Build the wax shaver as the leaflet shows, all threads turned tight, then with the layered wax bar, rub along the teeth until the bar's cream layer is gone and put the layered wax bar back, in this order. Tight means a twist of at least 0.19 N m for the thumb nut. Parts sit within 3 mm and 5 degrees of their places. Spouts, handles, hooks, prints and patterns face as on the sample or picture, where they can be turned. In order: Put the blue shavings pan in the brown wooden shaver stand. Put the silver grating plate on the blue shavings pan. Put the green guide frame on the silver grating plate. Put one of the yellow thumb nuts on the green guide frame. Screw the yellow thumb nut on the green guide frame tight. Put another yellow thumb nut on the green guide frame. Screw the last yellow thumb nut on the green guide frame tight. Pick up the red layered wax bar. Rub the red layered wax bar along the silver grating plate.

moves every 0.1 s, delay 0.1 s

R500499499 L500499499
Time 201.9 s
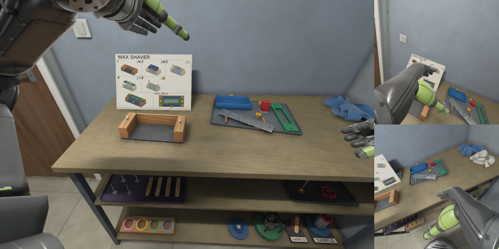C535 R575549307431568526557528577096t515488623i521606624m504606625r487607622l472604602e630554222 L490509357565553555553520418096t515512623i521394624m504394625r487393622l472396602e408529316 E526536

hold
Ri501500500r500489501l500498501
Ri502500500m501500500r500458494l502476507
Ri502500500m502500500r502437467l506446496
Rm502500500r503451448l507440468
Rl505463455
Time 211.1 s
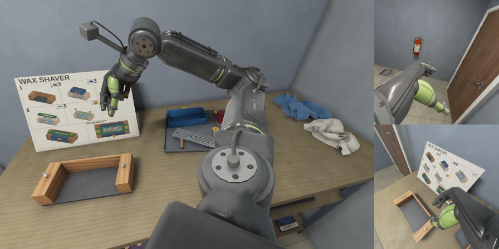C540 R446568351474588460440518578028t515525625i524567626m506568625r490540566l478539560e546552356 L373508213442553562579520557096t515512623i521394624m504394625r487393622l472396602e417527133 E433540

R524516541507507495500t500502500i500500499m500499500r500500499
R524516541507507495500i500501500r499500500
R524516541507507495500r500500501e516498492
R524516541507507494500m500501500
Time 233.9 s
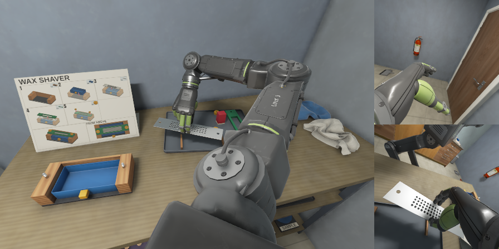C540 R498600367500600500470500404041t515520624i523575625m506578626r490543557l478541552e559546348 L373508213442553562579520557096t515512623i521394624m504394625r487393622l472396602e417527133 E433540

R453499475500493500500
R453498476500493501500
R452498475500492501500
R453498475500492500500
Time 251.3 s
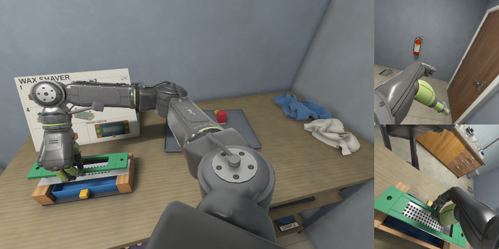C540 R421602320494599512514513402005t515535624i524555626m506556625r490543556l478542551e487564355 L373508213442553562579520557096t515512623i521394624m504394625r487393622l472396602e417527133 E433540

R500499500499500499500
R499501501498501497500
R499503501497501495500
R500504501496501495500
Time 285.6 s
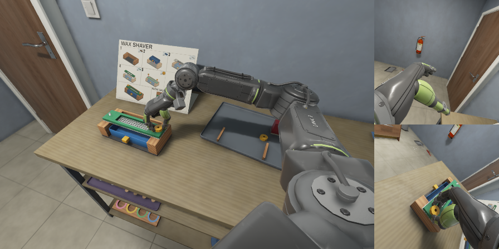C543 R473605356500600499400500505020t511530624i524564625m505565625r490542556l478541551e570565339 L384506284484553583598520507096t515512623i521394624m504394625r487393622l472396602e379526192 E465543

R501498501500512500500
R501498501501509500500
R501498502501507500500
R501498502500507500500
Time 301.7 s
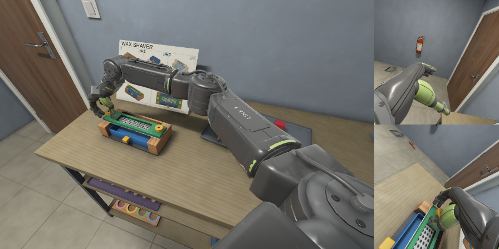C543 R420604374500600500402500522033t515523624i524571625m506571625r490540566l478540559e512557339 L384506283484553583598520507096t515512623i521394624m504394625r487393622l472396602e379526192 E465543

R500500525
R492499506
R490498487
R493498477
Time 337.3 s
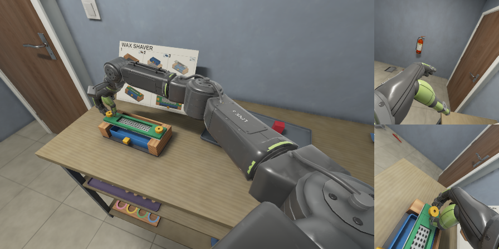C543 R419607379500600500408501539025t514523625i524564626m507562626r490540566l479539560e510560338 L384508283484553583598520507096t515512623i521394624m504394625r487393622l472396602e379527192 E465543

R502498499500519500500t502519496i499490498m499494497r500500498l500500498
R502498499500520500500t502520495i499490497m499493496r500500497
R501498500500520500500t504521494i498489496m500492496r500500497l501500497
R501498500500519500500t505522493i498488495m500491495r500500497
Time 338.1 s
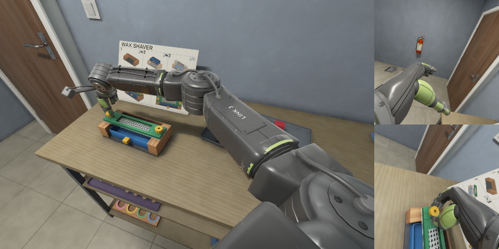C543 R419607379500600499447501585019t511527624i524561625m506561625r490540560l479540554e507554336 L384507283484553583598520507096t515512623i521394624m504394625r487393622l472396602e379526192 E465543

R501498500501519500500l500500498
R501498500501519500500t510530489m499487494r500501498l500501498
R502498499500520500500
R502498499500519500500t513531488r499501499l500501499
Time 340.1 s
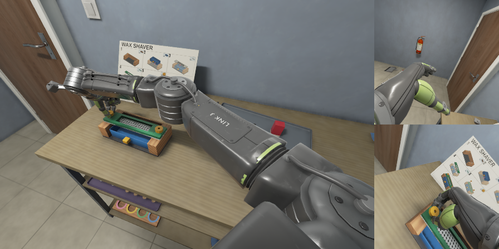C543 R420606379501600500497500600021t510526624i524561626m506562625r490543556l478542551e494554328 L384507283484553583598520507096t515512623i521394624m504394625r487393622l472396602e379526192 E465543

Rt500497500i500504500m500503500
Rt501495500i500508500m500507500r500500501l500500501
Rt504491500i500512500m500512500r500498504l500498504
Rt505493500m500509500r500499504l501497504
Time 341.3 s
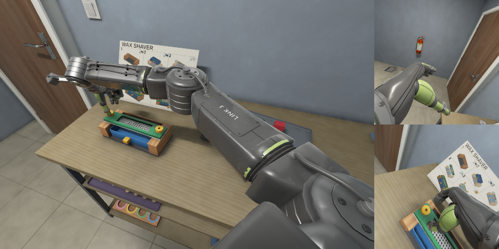C543 R426598379503600500493500600059t515510624i524584626m506584625r490540565l478539558e500550332 L384507283484553583598520506096t515512623i521394624m504394625r487393622l472396602e379526192 E465543

R552494497500490495500e555491522
R553497496500490495500
R553497496501490495500
R553497496501489495500
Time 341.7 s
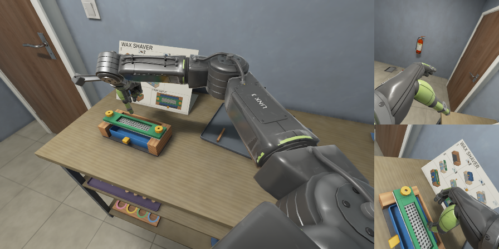C543 R448596378509600502479500598059t515510624i524584626m506584625r490540566l478540559e523547342 L384507283484553583598520506096t515512623i521394624m504394625r487393622l472396602e379526192 E465543

R554497496501489495500
R553497496501489495500
R553497496501490495500
R552497496501490495500e551498492
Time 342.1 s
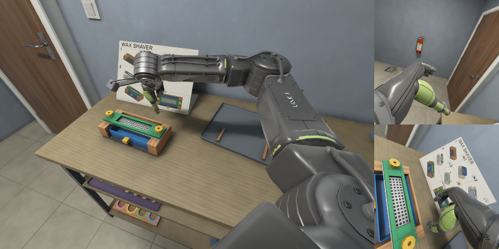C543 R471595377515599507463499593059t515510624i524584626m506584625r490540566l478540559e547547344 L384507283484553583598520506096t515512623i521394624m504394625r487393622l472396602e379527192 E465543

R552498496502490495500e551498488
R552498496502489495500
R553499496502489495500
R553499496502490495500
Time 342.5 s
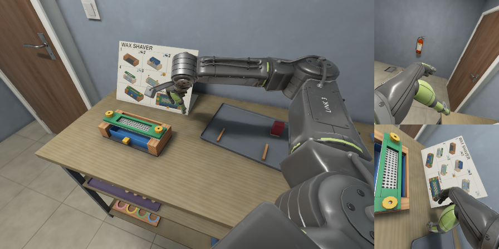C543 R496594375521597514447500585059t515510624i524584626m506584625r490540566l478540559e576548337 L384508284484553583598520506096t515512623i521394624m504394625r487393622l472396602e379527192 E465543

R553499496502490495500
R553499495503490496500
R552500495503490496500
R552500495503490496500
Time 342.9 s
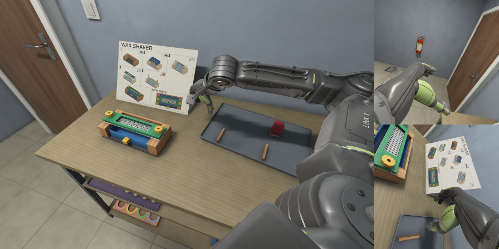C543 R517594374524595520436500577059t515510624i524584626m506584625r490540566l478540559e592551327 L383508284484553583598520506096t515512623i521394624m504394625r487393622l472396602e378527192 E465543

R552501495503490496500
R553502496503489496500
R552502496503489496500e529514451
R552501495504490496500
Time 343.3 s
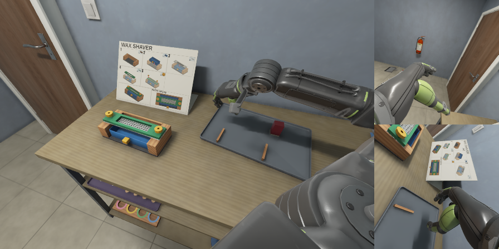C543 R540595373525592529424500565059t515510624i524584626m506584625r490540566l478540559e609555308 L383507284484553583598520506096t515512623i521394624m504394625r487393622l472396602e378527192 E465543

R552502495504490496500
R553502495504490496500
R552502496504489497500e510510458
R552502496504489497500e507512461
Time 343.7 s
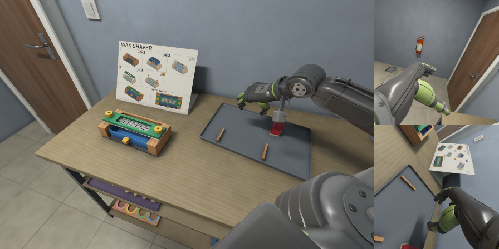C543 R562596372524589538415500553059t515510624i524584625m506584625r490540566l478540559e618560287 L383507284484553583598520506096t515512623i521394624m504394625r487393622l472396602e378527192 E465543

R551503496504489497500e504511467
R550506496504490497500e501513474
R544512497504491497500
R533522498503493498500
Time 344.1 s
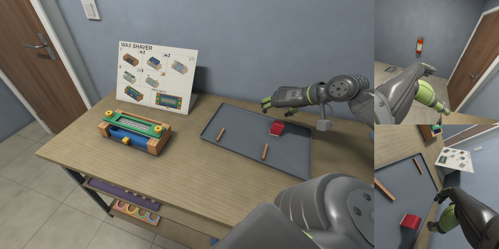C543 R585598371520586547408499540059t515510624i524584626m506584625r490540566l478540559e620565272 L383507284484553583598520506096t515512623i521394624m504394625r487393622l472396602e378527192 E465543

R522526498502495498500
R509521499
R502513500
hold
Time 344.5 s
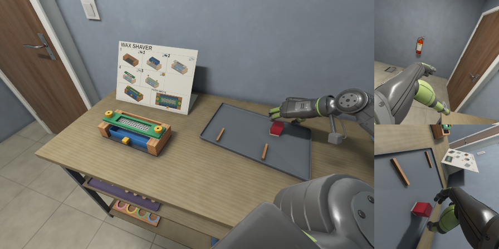C543 R593608371518584551406500534059t515510624i524584626m506584625r490540566l478540559e619569267 L383507284483553583598520506096t515512623i521394624m504394625r487393622l472396602e378527192 E465543

R498500500
R498499500
hold
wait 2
R497498500
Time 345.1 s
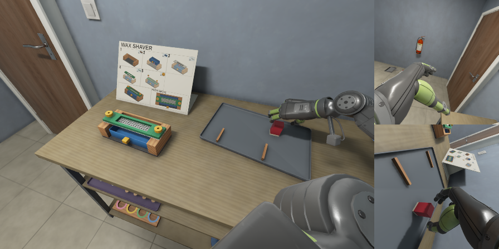C543 R593609371519584551406500534059t515510624i524584626m506584625r490540566l478540559e619570267 L383507284483553583598520507096t515512623i521394624m504394625r487393622l472396602e378527192 E465543

R496498501
hold
hold
hold
R500506501t500506500i500495500m500495500
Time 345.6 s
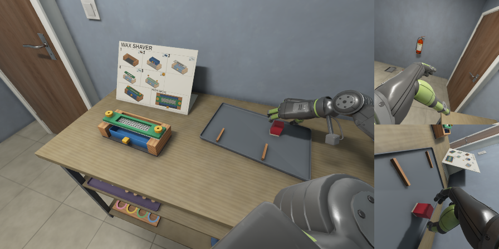C543 R592608371519584551406500534059t515510624i524584626m506584625r490540566l478540559e619569268 L383507284483553583598520507096t515512623i521394624m504394625r487393622l472396602e378527192 E465543

R500514502
R500518503t500505500i500495500m500495500
R501519503t500504500i500495500m500495500
R500516502500499500500t500504500i500495500m500495500
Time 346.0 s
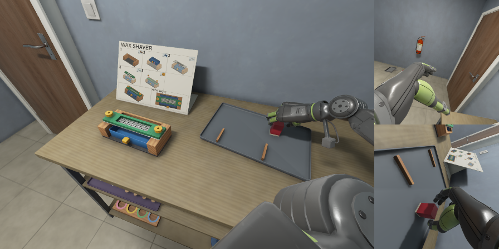C543 R592614372519584551406500534049t515515624i524579626m506579625r490540566l478540559e619570268 L383507284484553583598520506096t515512623i521394624m504394625r487393622l472396602e378527192 E465543

R499510502t500504500i500495500m500495500
R499504501t500504500i500494500m500495500
Rt500504500i500494500m500495500
Rt500504500i500494500m500495500
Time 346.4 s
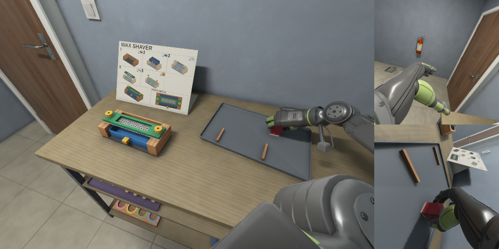C543 R592619372518584551406500533038t515519624i524572626m506572625r490540566l478540559e619571269 L383507284483553583598520507096t515512623i521394624m504394625r487393622l472396602e378527192 E465543

Rt500504500i500497500m500495500
Rt500505499i499496499m500498499
Rt501519496i498490497m500492497r500500498l501500498
Rt503531490i498484495m499487494r500500497
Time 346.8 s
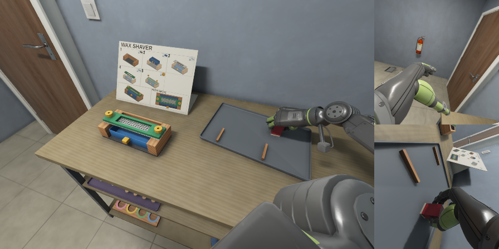C543 R592619372518584551406500533033t515521624i524569626m506569626r490540566l478540559e619571269 L383507284483553583598520507096t515512623i521394624m504394625r487393622l472396602e378527192 E465543

R499498500t504535488i498483495m499484494r500500497l501500497
R499492500t504535487i498481494m499483493r500500497e499504500
R499484500r500500497l500500498e500500499
R499472500r500500497l500500498e501495501
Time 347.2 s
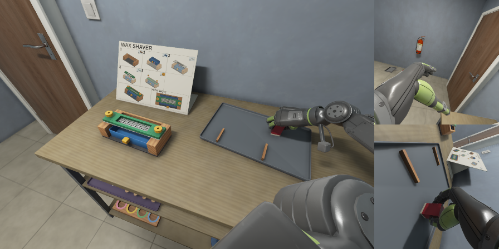C543 R592618372518584551406500533030t515523624i524568625m506568625r490540562l479540556e619572269 L383507284483553583598520507096t515512623i521394624m504394625r487393622l472396602e378527192 E465543

R499462500r500500497l500500498e502491501
R496456500
R490457499r500501498l500501498
R476465499
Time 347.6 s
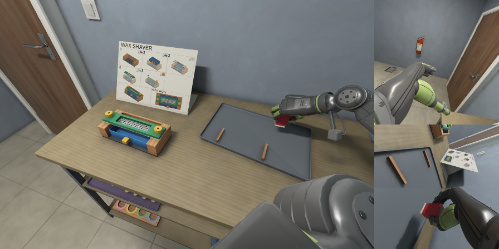C543 R592603373518584551406500533030t515523624i524568625m506568625r490540559l479540554e619569270 L383507284483553583598520507096t515512623i521394624m504394625r487393622l472396602e378527192 E465543

R463475499500501500500
R453486500r500501498l500501498
R448495500e499493518
R445498499e498494522
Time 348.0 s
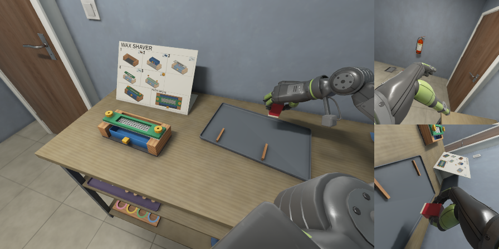C543 R578592372519584550406500534030t515523624i524568625m506568625r490541557l478541552e620563274 L383507284483553583598520507096t515512623i521394624m504394625r487393622l472396602e378527192 E465543

R446499498r499502499e496493526
R446499498e495492529
R447499499500501501500e491492535
R446499499e489491538
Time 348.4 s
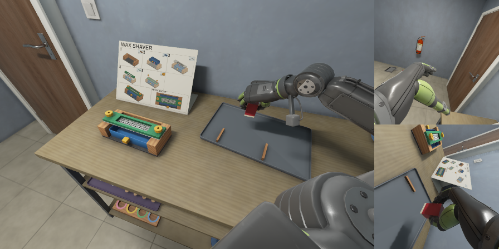C543 R555592371519584550406501534030t515523624i524568625m506568625r490543556l478542551e618560286 L384507284483553583598520507096t515512623i521394624m504394625r487393622l472396602e378526192 E465543

R446499498e484493541
R447499498
R447498499501501500500
R447499498
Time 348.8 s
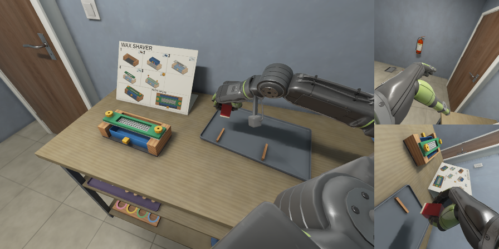C543 R532592371519584550406500535030t515523624i524568625m506568625r490543556l478542551e611557303 L384507284483553583598520507096t515512623i521394624m504394625r487393622l472396602e378527192 E465543

R446499497
R447499498
R448499498
R447498498500501501500
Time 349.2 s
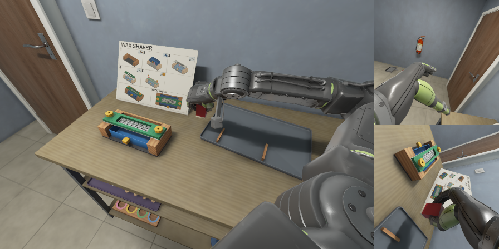C543 R509592370520584550407501536030t515523624i524568625m506568625r490543556l478542551e597552323 L383507284483553583598520507096t515512623i521394624m504394625r487393622l472396602e378527192 E465543

R447498497
R447499497e449491528
R448498498500500500500
R448498498
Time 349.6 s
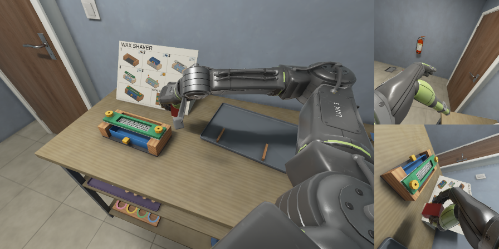C543 R483592369520584550407501537030t515523624i524568625m506568625r490543556l478542551e569547340 L383507284483553583598520507096t515512623i521394624m504394625r487393622l472396602e379527192 E465543

R448499497
R449499497
R450499497
R454503497501501500500e453499503
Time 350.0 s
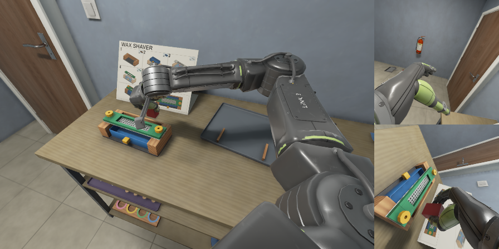C543 R460592368521584550407501537030t515523624i524568625m506568625r490543556l478542551e546547345 L384507284484553583598520507096t515512623i521394624m504394625r487393622l472396602e379526192 E465543

R461508498e459500500
R476511499500500501500
R490511499
R498506500
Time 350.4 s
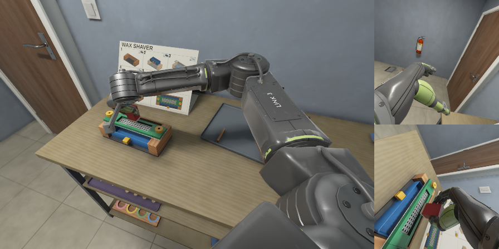C543 R447596367521584550407501538030t515523624i524568625m506568625r490543556l478542551e535547344 L384508283484553583598520507096t515512623i521394624m504394625r487393622l472396602e379527192 E465543

hold
hold
hold
hold
hold
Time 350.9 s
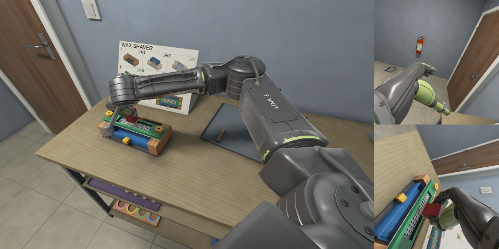C543 R446598367521584550407501538030t515523624i524568625m506568625r490543556l478542551e534548344 L384508283484553583598520507096t515512623i521394624m504394625r487393622l472396602e379527192 E465543

R503498499
R504498499
hold
hold
Rm499484494
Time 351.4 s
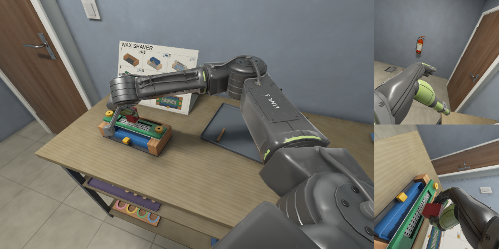C543 R446598367521584550407500537030t515523624i524568625m506568625r490543556l478542551e535548344 L384508283484553583598520506096t515512623i521394624m504394625r487393622l472396602e379527192 E465543

hold
R501500499
R500503499499501500500
R499506499498501500500
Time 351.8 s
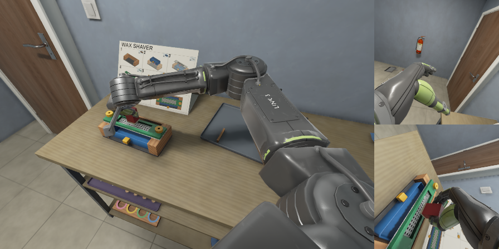C543 R446598367521584550407501538030t515523624i524568625m506568625r490543556l478542551e535548344 L384508283484553583598520507096t515512623i521394624m504394625r487393622l472396602e379527192 E465543

R500508500
R501509500
R501508500
R501505499
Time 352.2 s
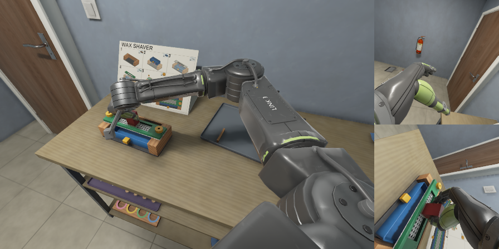C543 R446602367521585548408501538030t515523624i524568625m506568625r490543556l478542551e534550344 L384508283484553583598520507096t515512623i521394624m504394625r487393622l472396602e379527192 E465543

R501502499
hold
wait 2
R505501498499501501500
R511503496
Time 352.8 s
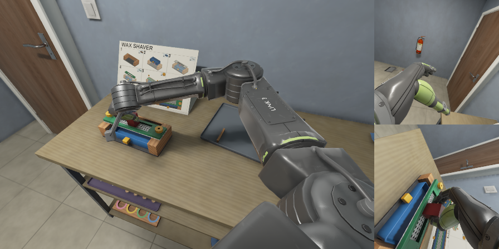C543 R446604367521585548408501538030t515523624i524568625m506568625r490543556l478542551e534552345 L384508283484553583598520507096t515512623i521394624m504394625r487393622l472396602e379527192 E465543

R519505493
R525506491
R524506491
R519506493
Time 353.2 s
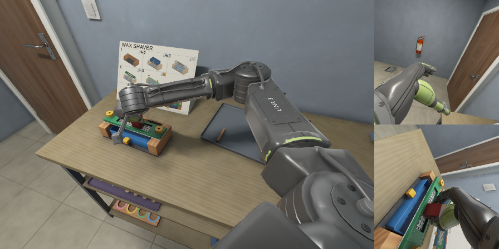C543 R452604365520585548408500539030t514523624i524568625m505568625r490543556l478542551e540552345 L384508283484553583598520506096t515512623i521394624m504394625r487393622l472396602e379527192 E465543

R503506499
R486507507
R469506514
R456506519
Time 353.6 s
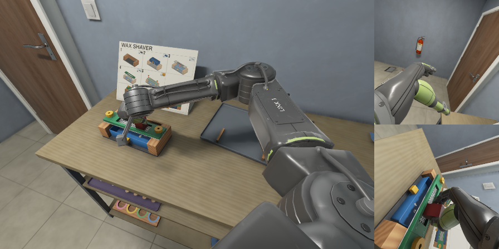C543 R452604365520585548408500539030t513522624i524567625m505568625r490543556l478542551e540553346 L383507284484553583598520507096t515512623i521394624m504394625r487393622l472396602e378527192 E465543

R458507518
R469507513
R492507504
R514506494
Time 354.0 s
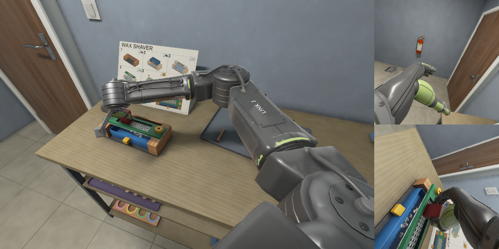C543 R436604372521585548408500539030t513522624i524566625m505567624r490543556l478542551e525554344 L384508284484553583598520507096t515512623i521394624m504394625r487393622l472396602e379527192 E465543

R535506486t507536487
R549506481
R547506482
R536507486
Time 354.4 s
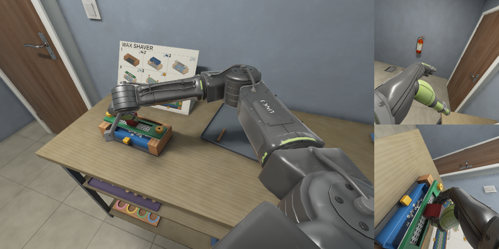C543 R447604367520585548408500539030t513522624i524566625m505568625r490543556l478542551e536554345 L384508284484553583598520506096t515512623i521394624m504394625r487393622l472396602e379527192 E465543

R513507495
R490507505
R469507514
R456507519t508536487m500485495
